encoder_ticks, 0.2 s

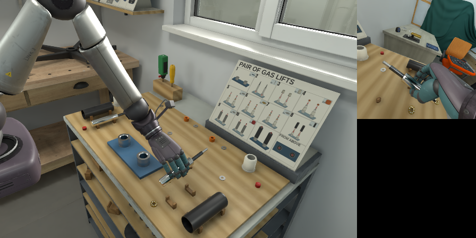R joints 18 42 4 112 85 -44 -12, 501 -253 90, 29 -19 -94, -9 -98 17, 21, tips 16 29 124, 21 66 125, 4 66 125, -13 65 122, -28 64 109. Torso joints 717. Base. Camera 101 -680 629, 57 64 -52, 77 -64 5
2254,2523,2088,3321,3016,1546,1912,21,16,29,124,21,66,125,4,66,125,-13,65,122,-28,64,109,717,0,0,2048

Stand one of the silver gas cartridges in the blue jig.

2202,2508,2096,3389,2904,1487,2181,6,17,59,113,21,50,120,5,57,122,-13,61,120,-28,64,109,717,0,0,2048
